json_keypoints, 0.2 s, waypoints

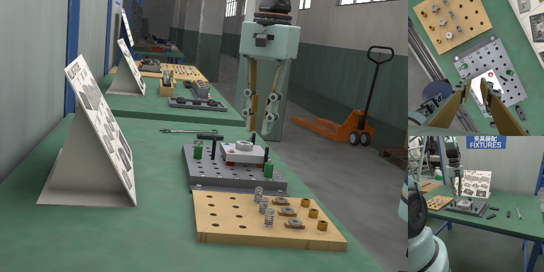R 673 171 140, 0 -2 -100, 81 -59 1, 29. Camera 944 1317 351, -12 -97 -22, -99 10 10
{"arm": {"points": [673.9, 173.3, 259.6, 653.6, 185.6, 139.5, 693.1, 156.5, 139.8]}}

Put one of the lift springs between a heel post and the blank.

{"arm": {"points": [685.8, 273.0, 257.5, 665.9, 287.6, 137.5, 705.4, 258.4, 137.4]}}
